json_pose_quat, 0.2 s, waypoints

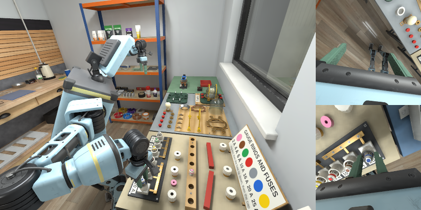R 214 -496 917, 0 -1 -100, -79 -61 1, 30. L 479 282 1157, 0 0 -100, 0 -100 0, 110. Base. Camera 164 -874 1461, 30 83 -47, 93 -37 -6
{"right": {"position": [0.214, -0.496, 0.917], "rotation": [0.005, 0.897, -0.441, 0.000], "gripper": 0.030}, "left": {"position": [0.479, 0.282, 1.157], "rotation": [0.000, 1.000, 0.001, 0.000], "gripper": 0.110}, "base": [0.000, 0.000, 0.000]}

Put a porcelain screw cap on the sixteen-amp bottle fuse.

{"right": {"position": [0.214, -0.496, 0.921]}}
